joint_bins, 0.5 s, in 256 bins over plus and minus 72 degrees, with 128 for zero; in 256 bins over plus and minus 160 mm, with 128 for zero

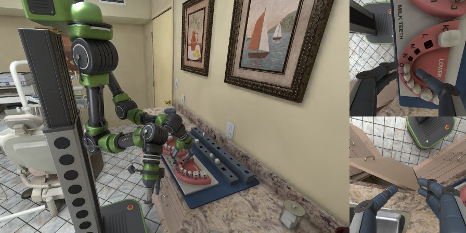R joints 50 -17 133 -37 -97 -122, 208 -476 132, 0 1 -100, 48 88 0, 41, tips 0 -29 146, 12 28 146, -12 28 147. L joints -60 31 68 -28 -79 -126, 415 -272 90, -9 4 -99, 99 -11 -10, 35, tips 0 26 144, 12 -27 146, -12 -26 146. Torso joints 720. Base. Camera 108 -921 634, 35 86 -37, 93 -38 1

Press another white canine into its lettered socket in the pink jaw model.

93 138 119 122 113 145 82 128 128 128 128 128 128 128 128 128 141 122 154 120 103 137 100 128 128 128 128 129 128 128 129 128 128 128 128 128
